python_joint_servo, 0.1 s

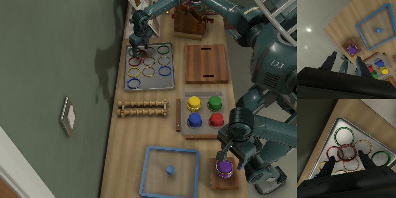R joints 114 71 -121 83 -86 79 -102, 478 -496 51, 8 -7 -99, -92 -38 -5, 72. L joints 133 52 -112 90 -65 103 -130, 450 309 247, -1 0 -100, 25 -97 0, 60. Torso joints 254. Base. Camera 816 716 1209, -17 -60 -78, -92 37 -8
right.servo_j([1.996, 1.231, -2.109, 1.453, -1.498, 1.385, -1.774])
right.gripper.move(0.072)
left.servo_j([2.313, 0.916, -1.956, 1.577, -1.130, 1.798, -2.269])
left.gripper.move(0.060)
torso.move(0.254)
base.move(0.000, 0.000, 0.000)

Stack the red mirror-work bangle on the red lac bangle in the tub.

right.servo_j([2.015, 1.223, -2.182, 1.452, -1.475, 1.322, -1.776])
left.servo_j([2.315, 0.915, -1.956, 1.574, -1.129, 1.800, -2.270])
torso.move(0.253)
